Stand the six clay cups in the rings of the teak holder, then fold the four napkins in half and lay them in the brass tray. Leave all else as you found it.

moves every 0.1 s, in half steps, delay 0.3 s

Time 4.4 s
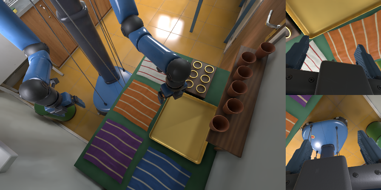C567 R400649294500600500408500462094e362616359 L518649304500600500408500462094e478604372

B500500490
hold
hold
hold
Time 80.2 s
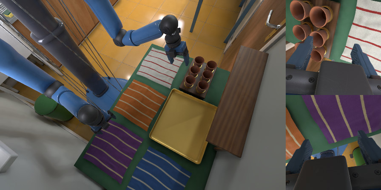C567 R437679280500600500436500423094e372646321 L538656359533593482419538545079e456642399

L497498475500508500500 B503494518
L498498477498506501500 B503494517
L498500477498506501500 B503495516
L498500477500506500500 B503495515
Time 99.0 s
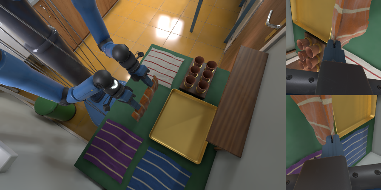C567 R481659297554579471569439462002e383656314 L498658328554579471431561538002e429656401

hold
hold
hold
hold
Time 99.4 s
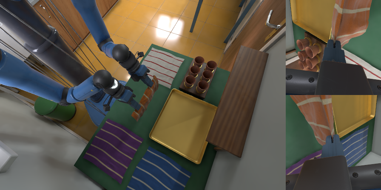C567 R481659297554579471569439462002e383656314 L498658328554579471431561538002e429656401

hold
hold
hold
hold
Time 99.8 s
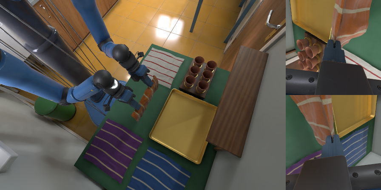C567 R481659297554579471569439462002e383656314 L498658328554579471431561538002e429656401

R502498499
R509498496496500497500 L509498496499500498500
R519498489496500495500 L522498490497500495500
R535498481497500493500 L537498480496500491500
R552496473495500489500 L551496472493500490500
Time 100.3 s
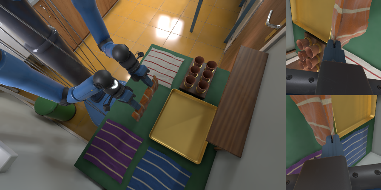C567 R482658297554579471569439462002e383656314 L498658328554579471431561538002e429656401

R560494467491500486500 L558496468492500488500
R562494467491500486500 L562494467491500486500
R560494467493500486500 L562494468493498486500
R560494467493500486500 L562494467493500486500
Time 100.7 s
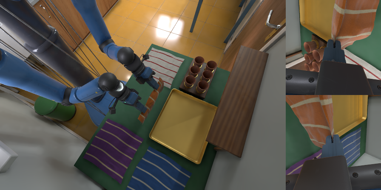C567 R491658292559574468565433464002e387655314 L507658323559574468435567536002e431655398

R560494467491500486500 L560496467491500486500
R562494467491500486500 L561496469491500486500
R560498467491498486500 L561496469493500486500
R559498470491498486500 L558498468493500486500
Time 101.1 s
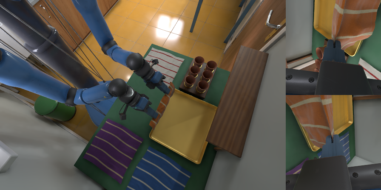C567 R504657285566566464558425468002e393654313 L521657316566566464442575532002e436654393

R556498469494500487500 L556498469492500488500
R553500471494500487500 L554500470493500490500
R553502471495500489500 L553502471495500489500
R553504471495500489500 L552504473495500489500
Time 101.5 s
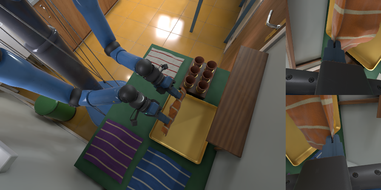C567 R518656278572557460550418473002e400651311 L534657309572557461450582527002e442652388

R551504472495500489500 L552504473495500489500
R551504472493500490500 L551506472495500489500
R551504472493500490500 L551506472493500490500
R549508472496500491500 L552506473493500490500
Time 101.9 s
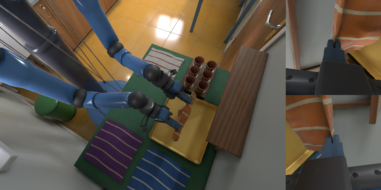C567 R530657271576549458543413477002e407648309 L546657302576550458456587524002e447649383

R544508477497500493500 L544506477496500491500
R537506480497500493500 L537506480497500495500
R532506483497500495500 L532506483497500495500
R528506485498500496500 L528506485
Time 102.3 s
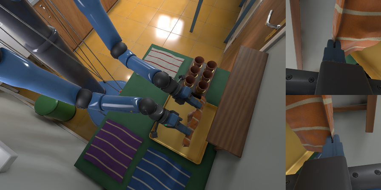C567 R541659265580542457537409480002e415644306 L558659296580542456463591520002e454645378

R526508485498500496500 L526508485498500496500
R528510485498500496500 L528508485498500496500
R527510483498500496500 L528510485498500496500
R525510484496500497500 L526512485496500497500
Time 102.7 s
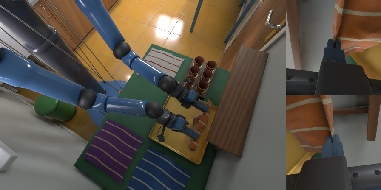C567 R548660261581538456534408482002e421640304 L565660292581538456466592519002e459641374

R526512485 L526512485
R524510486499500498500 L524510486499500498500
R519508489 L520508491499500498500
R514506491499500498500 L514506493499500498500
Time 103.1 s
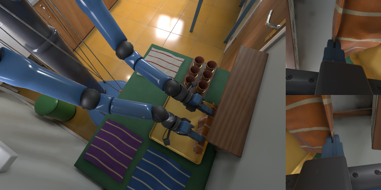C567 R554663258582535455532406484002e427636302 L571663289582536455469593517002e464637370

hold
hold
hold
R500498500
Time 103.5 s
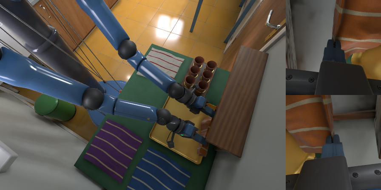C567 R558665255583534455530406484002e433630300 L575665286582534455470594516002e469632367

hold
hold
hold
hold
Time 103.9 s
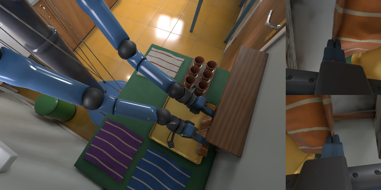C567 R558665255583534455530406484002e433630300 L575665286582534455470594516002e469632367

hold
hold
hold
hold
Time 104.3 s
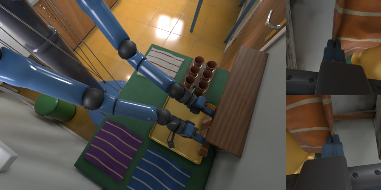C567 R559665255583534455530406484002e433630300 L575665286582534455470594516002e469632367

hold
hold
hold
hold
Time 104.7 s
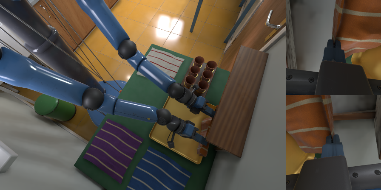C567 R559665255583534455530406484002e433630300 L575665286582534455470594516002e469632367

hold
hold
R491504504501500502500 L493504503501500502500
R483510510502500504500 L484510508502498504500
R477514513503502505500 L479514512504498503500
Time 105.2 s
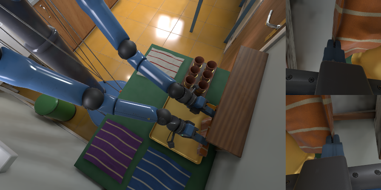C567 R559665255583534455530406484002e433630300 L575665286582534455470594516002e469632367

R477516513504502505500 L477514513504500505500
R477516513504500505500 L476514514503500505500
R476518514503500507500 L476518514503500507500
R476518514503500507500 L477518513503500507500
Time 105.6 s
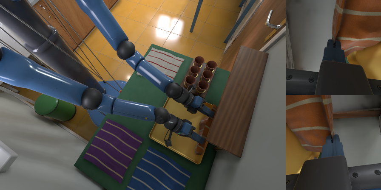C567 R555667258581537455533407482002e430633301 L572668288582537456467593518002e466634368

R477518513506500508500 L476518511504500509500
R476518511506500508500 L475518512506500508500
R477518513504500509500 L477520513506500508500
R476520514505500511500 L477520513505500511500
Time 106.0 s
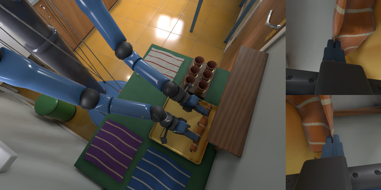C567 R550671261579543457538410479002e426637303 L567671291580543457462590520002e463638371

R477522513505500511500 L477520513505500511500
R479522512505500511500 L477520513505500511500
R477522513507500510500 L477522513505500511500
R477522513508500512500 L477524513508500512500
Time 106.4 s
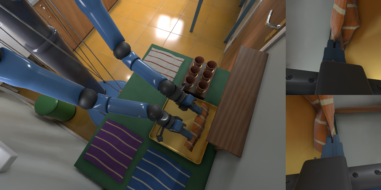C567 R544676264575551459545414475002e422640304 L561676294576551459455586525002e459641374

R479522512506500513500 L478522510508500512500
R479522512505500511500 L478522510506500513500
R477524513505500511500 L479524512505500511500
R477522513508500512500 L477522513507500510500
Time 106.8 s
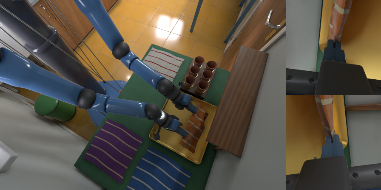C567 R540681266571559461551419472002e420641304 L556681297571559462449581528002e458643375

R477520513508500512500 L477520513507500510500
R476518511505500511500 L477518513505500511500
R476518514504500509500 L476518514505500511500
R474516515506500508500 L474514515504500509500
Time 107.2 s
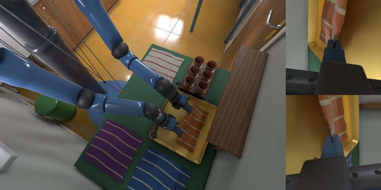C567 R535686269566566464558425468002e418643305 L551686299566566465442575532002e456644376

R474512515503500507500 L474512515503500507500
R479508512503500505500 L478508510503500505500
R484506508503500505500 L484506508503500505500
R491502504 L491504504
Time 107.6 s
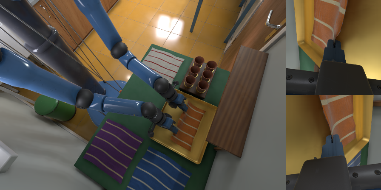C567 R529690272561572467563431465002e415644306 L546690302561572467437569534002e454645378

hold
L500500500
hold
R500500500500500500516 L500498500500500500516
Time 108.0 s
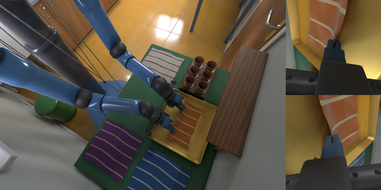C567 R526691273559574468565433464002e413645307 L543691304559574468435567535002e452646379

hold
hold
hold
hold
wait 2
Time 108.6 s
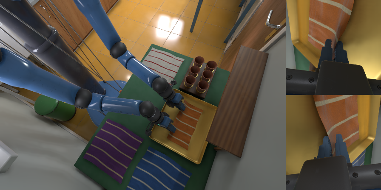C567 R526691273559574468565433464018e413645307 L543691304559574468435567535017e452646379

hold
R495492503 L495494504
R489486505 L490488507
R486484509 L486484507
R485484509 L484482508
R485482509 L485484509
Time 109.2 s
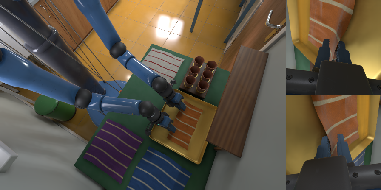C567 R526690274559574468565433464018e413646307 L542690304559574468435567535018e452647380

R485482511502500504500 L485484511501500502500
R480484518505500506500 L480484518505500506500
R476482525507500510500 L474484525507500510500
R472482531507500514500 L471482532507500514500
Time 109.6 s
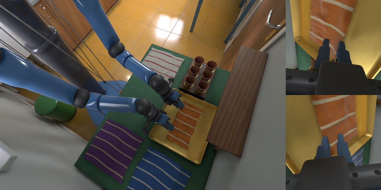C567 R522686276558575468565433464018e410647308 L539686306559574468435567536018e449648382

R470482534508500516500 L472482533508500516500
R472484531509500514500 L474486530509500515500
R479488525508500512500 L478488524508500512500
R486492518504500509500 L484490517504500509500
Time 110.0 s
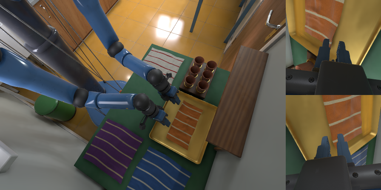C567 R517682281552581472571441461018e408648309 L533683312552581472429559539018e448649384

R492494511503500505500 L490494511503500505500
R495496504502500504500 L496498506502500504500
hold
hold
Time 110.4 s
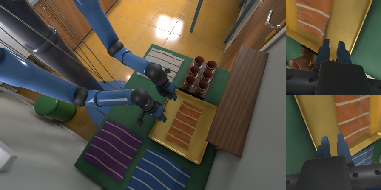C567 R513680286545586476575449459018e409648310 L529680317545586476425551541018e447650385

hold
R496502511501500502532 L496500511501500502532
R494502525502500504500 L494500525502500504500
R491502546503500505500 L491502546503500505500
